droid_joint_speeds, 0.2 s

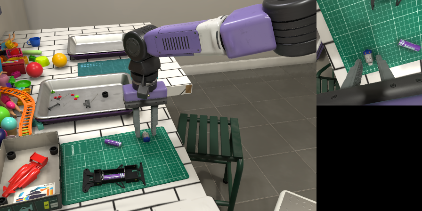R joints -79 74 106 81 -76 -72 38, 742 345 23, 0 0 -100, 71 71 0, 34. Torso joints 432. Camera 348 910 542, 45 -72 -53, -85 -53 0

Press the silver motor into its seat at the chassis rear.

[0.03, 0.00, 0.01, -0.03, 0.01, -0.02, -0.01, 0.85, 0.000]
